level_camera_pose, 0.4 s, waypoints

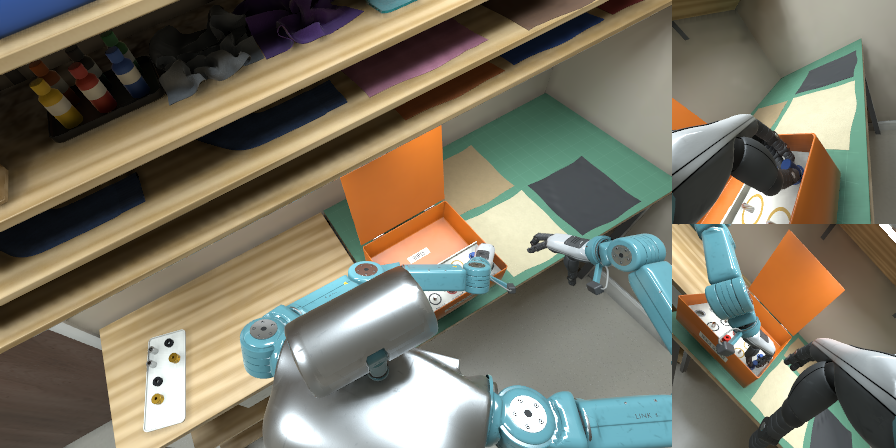R 396 915 427, 0 100 0, -55 0 83, 96, tips 15 -12 123, 21 106 124, 4 106 125. L 290 1097 523, 18 98 10, -27 15 -95, 9, tips 16 -33 124, 21 -58 125, 4 -57 125. Base. Camera 1178, -13 83 55, 99 16 0
R599729357500600500445500583096t500500500i500500500m500500500 L572774381518598510473515405009t500500500i500500500m500500500 B500500500

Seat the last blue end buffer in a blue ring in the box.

L573775381518598510473515405000t501488496i499508497m500504498
